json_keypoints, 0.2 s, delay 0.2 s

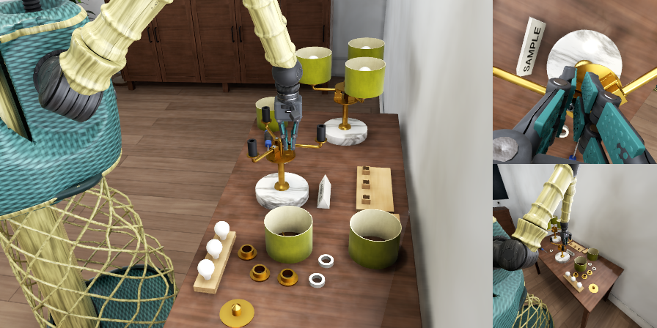R 641 -299 221, 0 0 -100, -84 54 0, 9. Base. Camera 0 -1370 937, 35 77 -53, 89 -46 -7
{"arm": {"points": [640.4, -299.9, 341.4, 653.1, -307.4, 221.4, 628.4, -291.6, 221.4]}, "base": [0.0, 0.0, 0.000]}

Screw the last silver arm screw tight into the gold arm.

{"arm": {"points": [638.4, -297.6, 342.1, 645.4, -305.6, 222.2, 630.7, -291.5, 222.1]}, "base": [0.1, 0.0, 0.000]}
